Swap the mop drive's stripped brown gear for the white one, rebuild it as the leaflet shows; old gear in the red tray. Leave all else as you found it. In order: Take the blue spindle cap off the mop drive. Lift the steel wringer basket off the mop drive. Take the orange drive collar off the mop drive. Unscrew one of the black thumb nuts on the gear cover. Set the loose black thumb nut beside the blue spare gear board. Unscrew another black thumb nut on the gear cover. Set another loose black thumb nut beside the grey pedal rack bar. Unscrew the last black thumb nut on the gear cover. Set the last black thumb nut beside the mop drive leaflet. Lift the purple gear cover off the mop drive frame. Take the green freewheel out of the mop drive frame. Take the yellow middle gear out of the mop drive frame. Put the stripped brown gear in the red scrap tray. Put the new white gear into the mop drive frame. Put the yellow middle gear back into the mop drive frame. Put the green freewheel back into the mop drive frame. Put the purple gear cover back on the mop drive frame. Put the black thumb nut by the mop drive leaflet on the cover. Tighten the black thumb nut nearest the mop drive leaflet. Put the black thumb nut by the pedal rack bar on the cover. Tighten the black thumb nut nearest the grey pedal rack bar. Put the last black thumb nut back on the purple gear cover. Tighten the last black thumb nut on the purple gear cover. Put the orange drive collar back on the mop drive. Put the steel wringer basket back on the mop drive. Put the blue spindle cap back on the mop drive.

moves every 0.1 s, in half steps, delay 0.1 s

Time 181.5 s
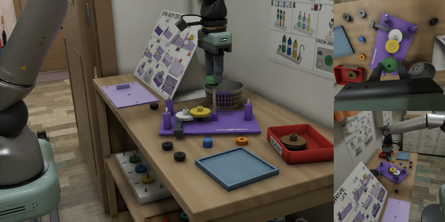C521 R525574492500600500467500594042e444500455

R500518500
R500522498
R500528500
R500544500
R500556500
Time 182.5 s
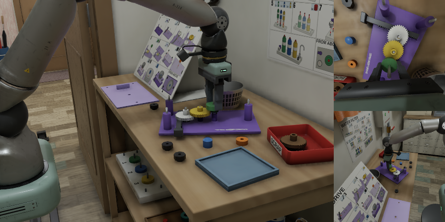C521 R525594492500600500467500594042e449503455

R500502500
hold
hold
R500500500500500500518
hold
hold
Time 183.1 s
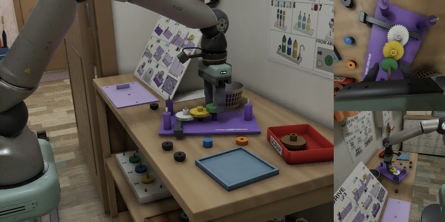C521 R525594492500600500467500594060e449504455

hold
R500488500
R500466500
R500440500
R500416500
R495414505
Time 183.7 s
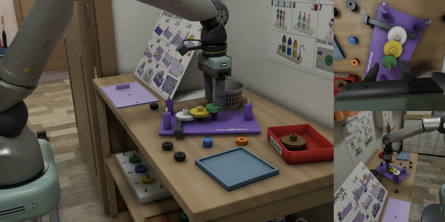C521 R525587492500600500467500594060e447502456

R486432515e480488502
R472458536500500500473
R454480557
R441500574
R437516577500498500500
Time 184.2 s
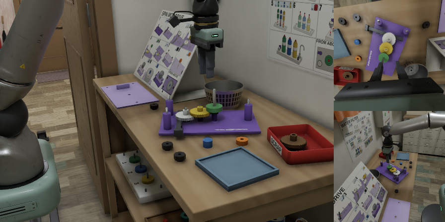C521 R519571500500600500467500594033e440498458

R437522577
R435524579
R435524579500498502500
R437524579
R437524579e498500523
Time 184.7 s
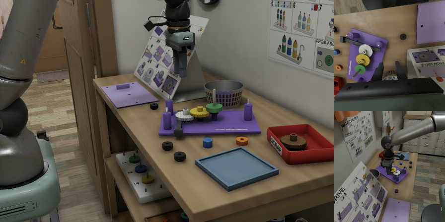C521 R501577521500600500466500594033e434495466

R435524579e500502524
R437524579500498500500e502504530
R435526579e502506534
R435526579e505508536
R437524579e507512537
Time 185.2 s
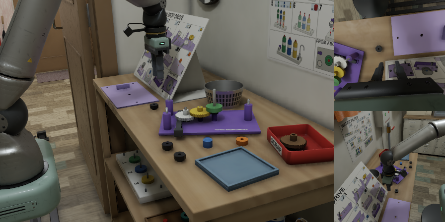C521 R482585546500600500465500594033e435496476

R437522579502498500500
R435524579
R435524579
R437526579
R437524579500498500500
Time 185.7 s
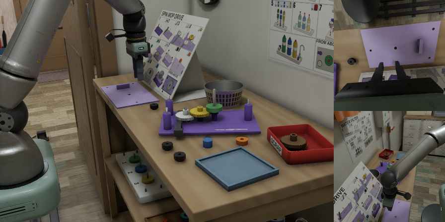C521 R464591567500600500464500593033e436501489

R439524576
R445520567
R460514550
R475510529
R490504512
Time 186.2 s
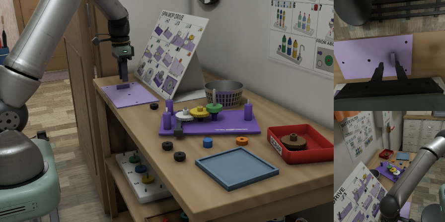C521 R450596584500600500463500593033e436506501

hold
hold
hold
hold
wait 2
R500520500e513508502
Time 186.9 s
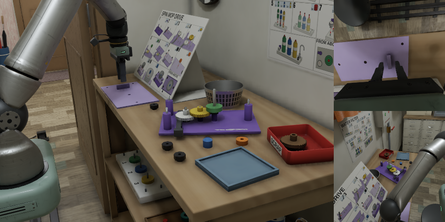C521 R449597586500600500463500593033e435506502

R502536500
R502536500
R498522500
R500512500
hold
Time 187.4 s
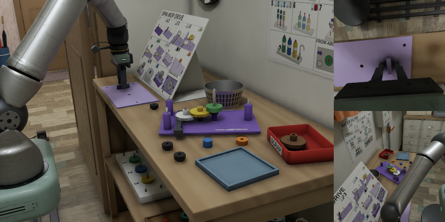C521 R449604586500600500463500593033e438509504

hold
R500500500500500500468
hold
hold
hold
R500496500
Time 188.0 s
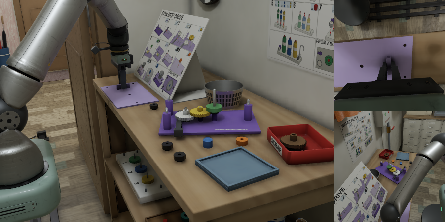C521 R449604586500600500463500593011e438509504

R501478496500498500500
R504456489500496500500
R512440467500490500500
R522436445500482500500
R530446423498476500500
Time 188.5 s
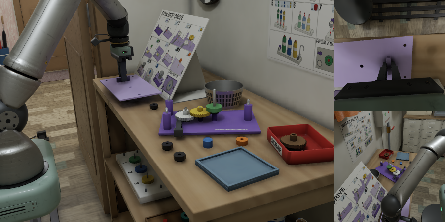C521 R451594581500600501458499591011e436505499

R535460412498472500500
R537468406498470500500
R537472404498470500500e475470429
R537474406498470500500e471474434
R540472407498470498500e465476443
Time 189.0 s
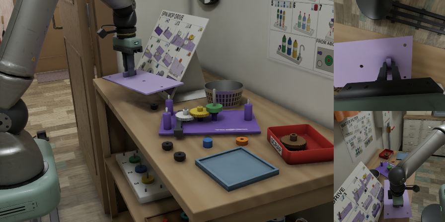C521 R461584556499600501434499575011e430495479

R544472408500470498500
R546474410500468500500
R551472411498468500500
R555472414498470498500
R560472416498470498500
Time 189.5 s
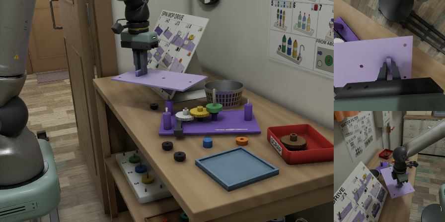C521 R474577531500600501415499553011e420489466

R562472419498470498500
R563474421498470500500
R565474421500470500500
R567476420500470498500
R565480423500470498500e525508469
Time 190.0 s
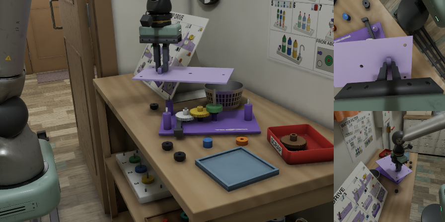C521 R493569506499600501403499523011e420489458

R558496430498472498500
R548516442500478500500
R528530466500486500500
R514534485
R504522497
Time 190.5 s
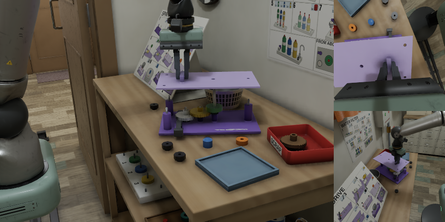C521 R504573494499600500400499506011e427492452

R500506500500500498500
hold
R500498500
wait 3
R502502500
R502506500
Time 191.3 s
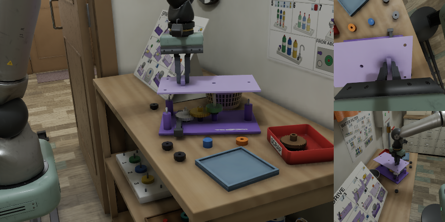C521 R504575493500600500400500506011e428492452

R500512500
R500516500
R500522500
R500530500
R500542500
